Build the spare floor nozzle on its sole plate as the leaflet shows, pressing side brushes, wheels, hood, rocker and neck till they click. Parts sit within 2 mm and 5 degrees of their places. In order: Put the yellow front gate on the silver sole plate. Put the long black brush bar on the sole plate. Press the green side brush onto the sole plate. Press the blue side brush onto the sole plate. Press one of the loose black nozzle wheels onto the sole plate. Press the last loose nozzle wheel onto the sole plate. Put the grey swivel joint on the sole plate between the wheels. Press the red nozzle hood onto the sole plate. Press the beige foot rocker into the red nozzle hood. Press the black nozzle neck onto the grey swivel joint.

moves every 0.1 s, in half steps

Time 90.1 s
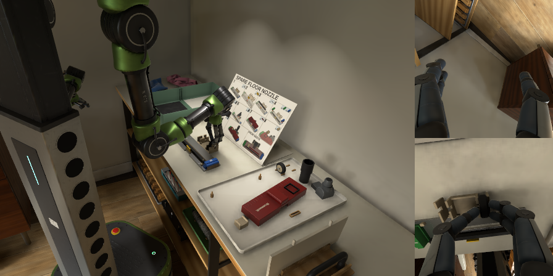C532 R507670521503600495551494414016t500484644i512517647m488517646e449630454 L329668575487588546447533422126t500575645i512426647m488426647e350626478

R488480516i500503500
R481492527t500498500m500501500
R483508524t500497501m500501500
R488522514t500497501
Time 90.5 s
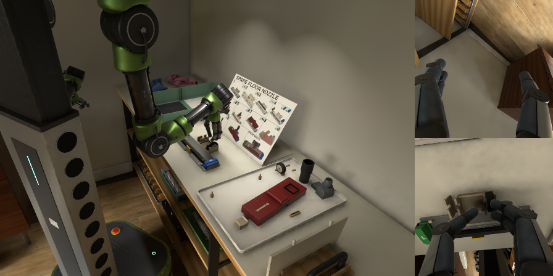C532 R505669525502600496551495414021t500481645i512520647m488519646e449630455 L329668575487588546447533422126t500575645i512426647m488426647e350626478

R495530505m500501500
R498530500
R498522498t500499500
R498518498
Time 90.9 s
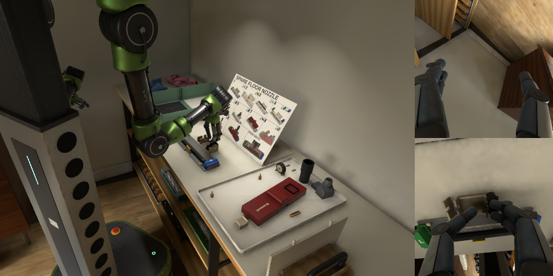C532 R505671525503600495550494414022t500479645i512519645m488518645e449629455 L329668575487588546447534422126t500575645i512426647m488426647e350626478

R498502500m500502502
R498486498i500502502m500503503
R504482485
R512486472i500502501m500503502
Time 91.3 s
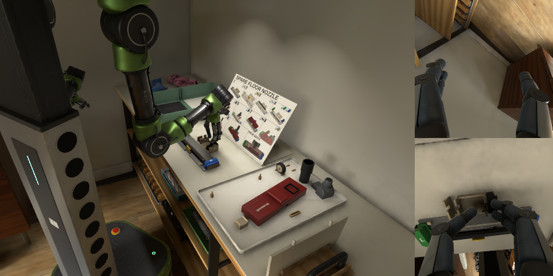C532 R505669524502600495551495414024t500479645i512520647m488521647e449630455 L329668575487588546447533422126t500575645i512426647m488426647e350626478

R512504472i500501500m500501500
R508522481i500499500m500499499
R503528492
R499522496
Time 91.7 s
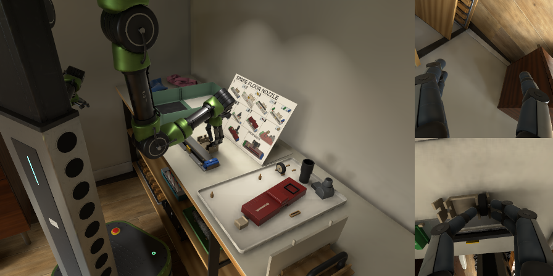C532 R507672521502600496551495414024t500479645i512520647m488520647e449630454 L329668575487588546447533422126t500575645i512426647m488426647e350626478

hold
hold
hold
hold
Rt500505500i500494500m500495500
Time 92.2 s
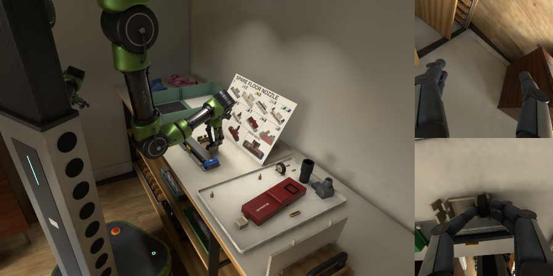C532 R507673521502600496551495414023t500479645i512519647m488520647e448630454 L329668575487588546447533422126t500575645i512426647m488426647e350626478

hold
Rt500505500i500494500m500495500
Rt500505500i500494500m500495500
Rt500499500m500495500
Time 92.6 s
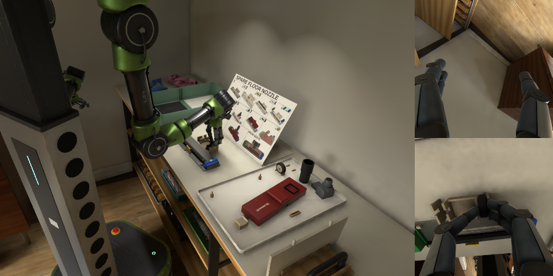C532 R507673521502600496551495414013t500483646i512513648m488514647e448630454 L329668575487588546447533422126t500575645i512426647m488426647e350626478

Rt500511495i500490496m500492497
Rt500522488i500482491m500484492
Rt500527485i500479489m500482490
Rt500525487i500481490m500483492
R498494500t500526486i500479489m500481491
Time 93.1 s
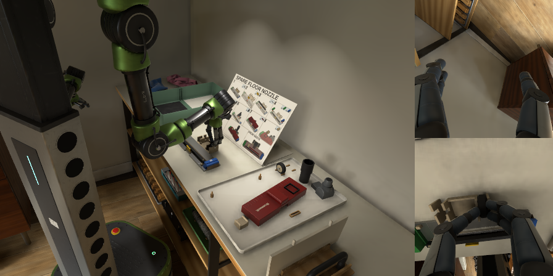C532 R507673521502600496551495414009t500485644i512512646m488512646e448630453 L329668575487588546447533422126t500575645i512426647m488426647e350626478

R498492500t500528484i500477488m500480490
R498490500
R498490500t500529484i500476488m500479490
hold
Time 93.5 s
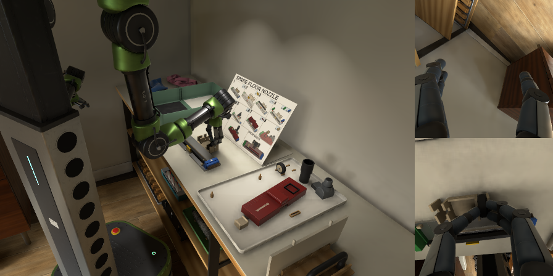C532 R507672521502600496551495414009t500486644i512512646m488512646e448630454 L329668575487588546447533422126t500575645i512426647m488426647e350626478

hold
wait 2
R498502498t500515493i500487494m500489495
R498508498t500499500i500499500m500499500
Rt500499500i500501500m500501500
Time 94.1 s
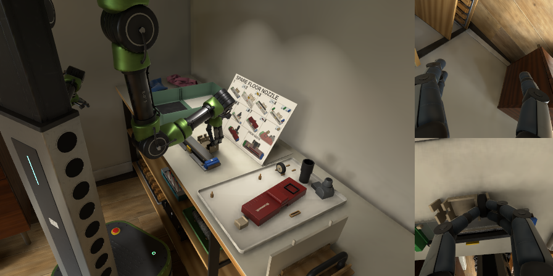C532 R507673521503600496551495414011t500484644i512512647m488512646e448630454 L329668575487588546447533422126t500575645i512426647m488426647e350626478

R496502499t500498500i500503500m500503500
R496490499t500498500i500504500m500504500
R496480499t500494500i500509500m500508500
R498464498t500493500
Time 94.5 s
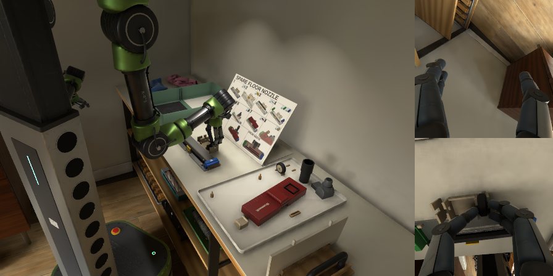C532 R507672521502600496551495414019t500481645i512517647m488517646e448630454 L329668575487588546447533422126t500575645i512426647m488426647e350626478

R500446498500502500500t500496501
R507432491500508500500m500503501
R518428482500514500500
R534436467500528500500
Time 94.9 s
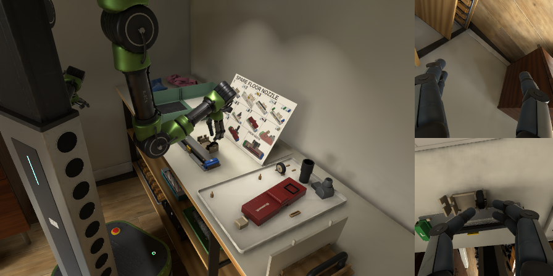C532 R508664520502600496549495413029t500476646i512523647m488522646e450630455 L329668575487588546447533422126t500575645i512426647m488426647e350626478

R552452451498540500500
R572470434498556500500
R590484420498568498500
R605494410498578498500
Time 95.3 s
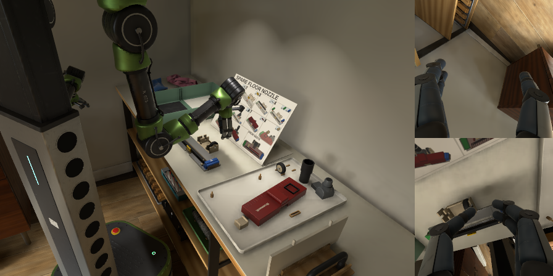C532 R519656510501600495522495402029t500477646i512523647m488523647e452629455 L329668575487588546447533422126t500575645i512426647m488426647e350626478

R617498404496586499500
R624500403496590499500
R629498407496590499500
R632498412496590499500
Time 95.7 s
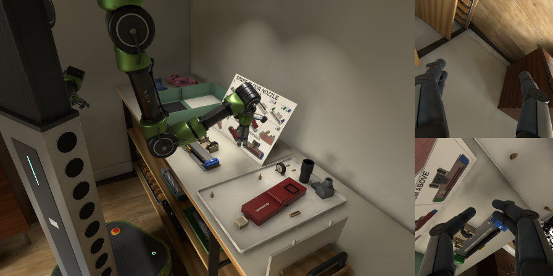C532 R539656495497600494473493404029t500477646i512523647m488523647e458629455 L329668575487588546447533422126t500575645i512426647m488426647e350626478

R633498420496588499500
R630500433498582498500
R622502448498576498500
R606506466498564498500
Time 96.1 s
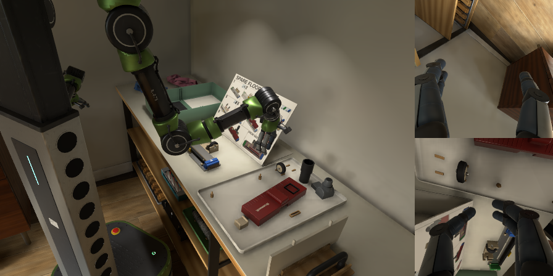C532 R560657483493600495432492428029t500477646i512523647m488523647e471626455 L329668575487588546447533422126t500575645i512426647m488426647e350626478

R590510482498554498500
R570514493498540498500
R552518499498530498500
R531522502500518498500
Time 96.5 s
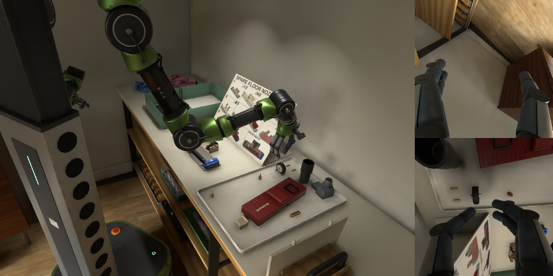C532 R574659481492600496415491448029t500477646i512523647m488523647e481622457 L329668575487588546447533422126t500575645i512426647m488426647e350626478

R514522502500510498500
R504518501
R500512500
R498508500
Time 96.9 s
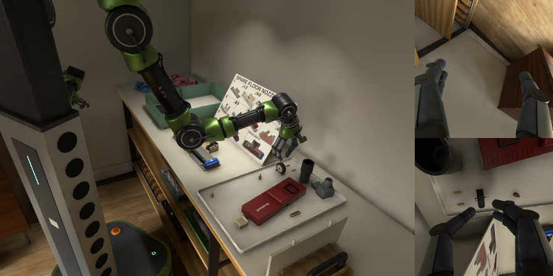C532 R576662481492600496413491452029t500477646i512523647m488523647e482621457 L329668575487588546447533422126t500575645i512426647m488426647e350626478

hold
hold
hold
R500522498
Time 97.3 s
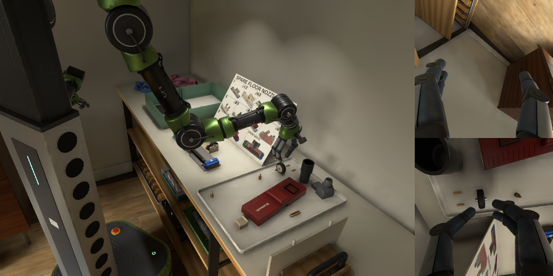C532 R576663481492600496413491452029t500477646i512523647m488523647e481622457 L329668575487588546447533422126t500575645i512426647m488426647e350626478

R502544498500502500500
R500556498
R500550498
R498534498
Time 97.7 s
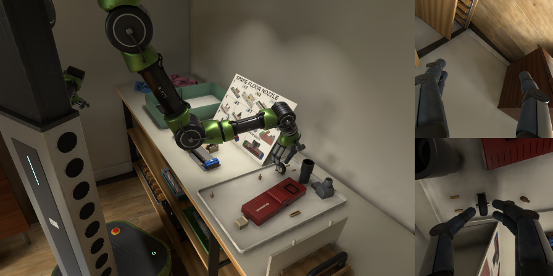C532 R577672481492600496412491453029t500477646i512523647m488523647e481622457 L329668575487588546447533422126t500575645i512426647m488426647e350626478

hold
hold
hold
hold
Rt500505500i500495500m500495500
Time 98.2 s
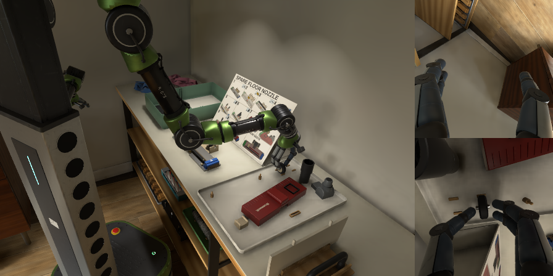C532 R577673481492600496412491453029t500477646i512523647m488523647e481622457 L329668575487588546447533422126t500575645i512426647m488426647e350626478

Rt500512500i500488500m500488500
R496496501t500508497i500494498m500493498
Rt500503500i500497500m500497500
Rt500505499i500496499m500496499
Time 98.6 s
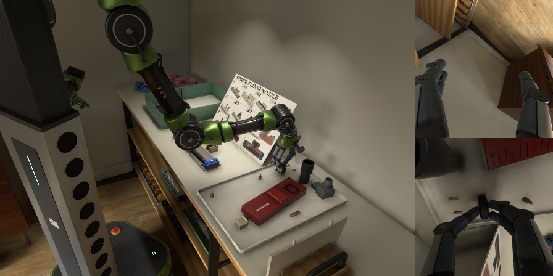C532 R576673481492600496412491453014t500484645i512516646m488516647e481622457 L329668575487588546447533422126t500575645i512426647m488426647e350626478

Rt500517493i500486495m500486495
Rt500527485i500478490m500477490
Rt500530482i500475488m500475488
R498496500t500528484
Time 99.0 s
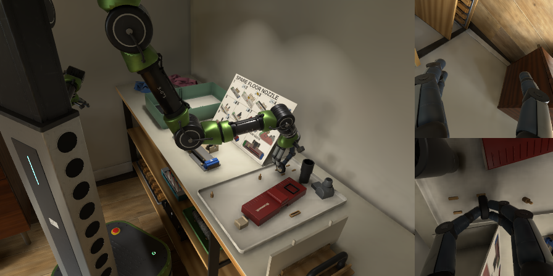C532 R576673481492600496412491453009t500488644i512514646m488514646e480622457 L329668575487588546447533422126t500575645i512426647m488426647e350626478

R498490500
R496478499i500475488m500475488
R487456496500494500500
R475436491500488500500
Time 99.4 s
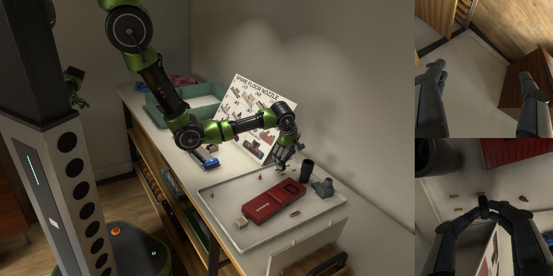C532 R576670481492600496413491452009t500488644i512514646m488514646e480622457 L329668575487588546447533422126t500575645i512426647m488426647e350626478

R450418488500478500500
R426410489500468500500
R395418500500456500500
R369434515500444500500
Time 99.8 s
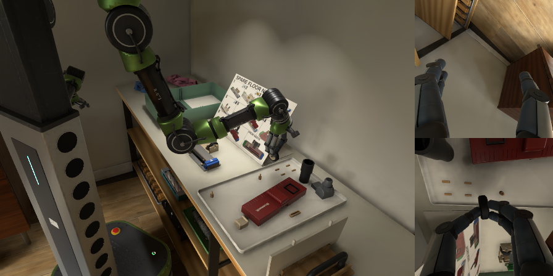C532 R566657480494600495421492439009t500488644i512514646m488514646e474625456 L329668575487588546447533422126t500575645i512426647m488426647e350626478

R350458540500432502500
R345476563500426502500
R346490585500422502500
R352496600500422502500
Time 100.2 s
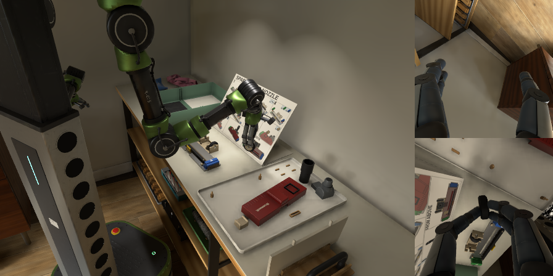C532 R542651488497600492451492413009t500488644i512514646m488514646e459629454 L329668575487588546447533422126t500575645i512426647m488426647e350626478

R359498613500420502500
R367500622500420502500
R372500630500420502500
R378500633500422502500
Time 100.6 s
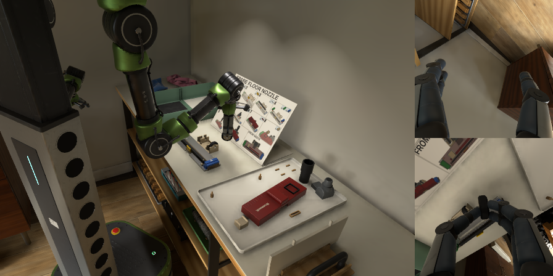C532 R518651510501600491499491400009t500488644i512514646m488514646e451629454 L329668575487588546447533422126t500575645i512426647m488426647e350626478

R388500630502426502500
R399500622502432502500
R413502608502440502500
R428506594500450502500
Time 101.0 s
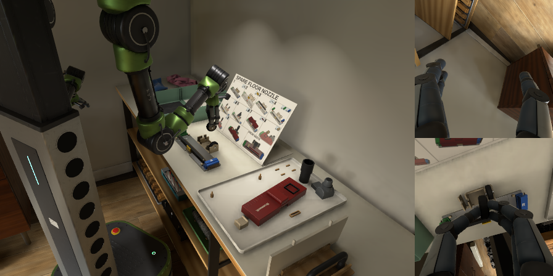C532 R503651530504600491536490407009t500488644i512514646m488514646e452629459 L329668575487588546447533422126t500575645i512426647m488426647e350626478

R443514574500460502500t500526485i500474487m500475487
R459522556502470502500
R472532534502482502500
R484536520502490502500
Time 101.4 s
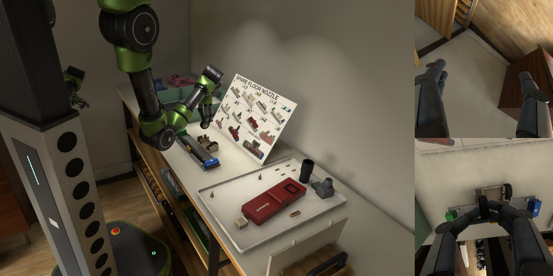C532 R496655539505600492550491414009t500488644i512514646m488514646e454628463 L329668575487588546447533422126t500575645i512426647m488426647e350626477

R491538509
R494538503
R496532501
R498526498
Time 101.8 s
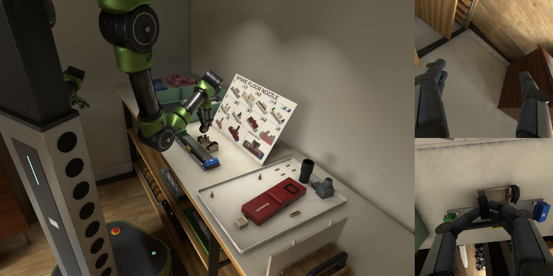C532 R496662539504600493552492415009t500488644i512514646m488514646e453629462 L329668575487588546447533422126t500575645i512426647m488426647e350626477

hold
R498508498
hold
hold
hold
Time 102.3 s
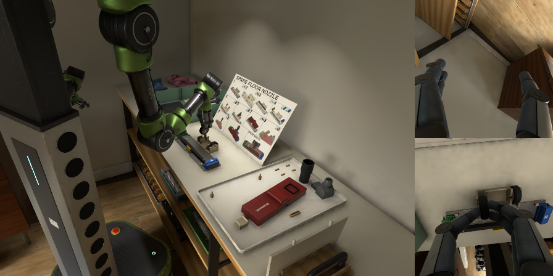C532 R496663539504600493552492415009t500488644i512514646m488514646e452629461 L329668575487588546447533422126t500575645i512426647m488426647e350626477

R498502500497498496500t500527485i500473486m500474487
R498508502493496495500
R498512502
R498514502
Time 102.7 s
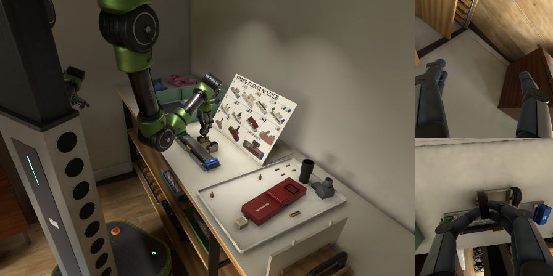C532 R496665540506599490553488416009t500487644i512514646m488514646e452629462 L329668575487588546447533422126t500575645i512426647m488426647e350626478

R498518500
R498524498
R498528498
R498532498
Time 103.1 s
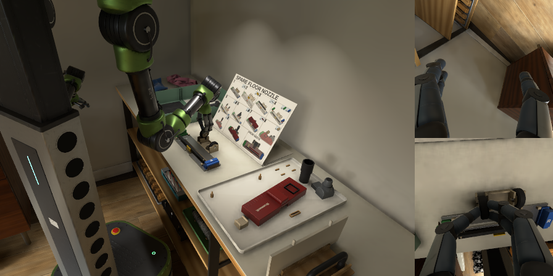C532 R496668540506599490553488416009t500487644i512514646m488514646e452629462 L329668575487588546447533422126t500575645i512426647m488426647e350626477

R496532499
R496530501
R496520501
R498510500
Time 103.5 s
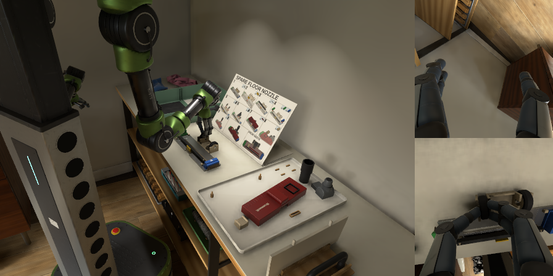C532 R496673540506599490553488416009t500488644i512514646m488514646e452629461 L329668575487588546447533422126t500575645i512426647m488426647e350626477

hold
hold
R498498498t500514494i500486494m500487495
R498494498t500501500i500499500m500499500
R498484498506500503500t500499500i500501500m500501500
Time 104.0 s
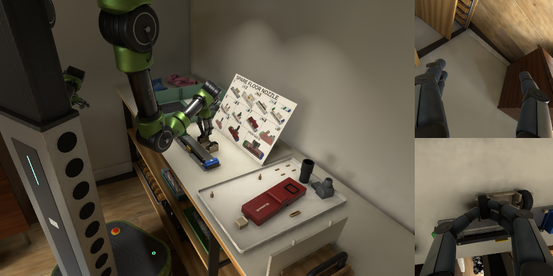C532 R496673540506599490553488416012t500486645i512515646m488515647e452629461 L329668575487588546447533422126t500575645i512426647m488426647e350626478

R499472496513500508500t500498500i500502500m500502500
R497466496513500508500t500497499i500503499m500503499
R496468501i500503500
R488480516i500502500m500502500
